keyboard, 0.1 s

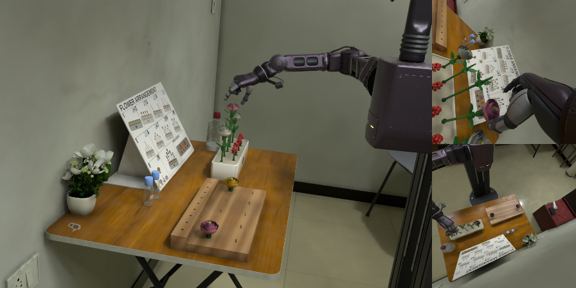R 95 373 1662, -39 90 18, -83 -26 -48, 43, tips 13 2 104, 13 77 105, 5 37 62, -9 34 55, -18 33 50. Base. Camera 616, 2 31 95, 100 -7 0

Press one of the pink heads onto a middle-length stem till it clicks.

> a2 f8 w2 x1
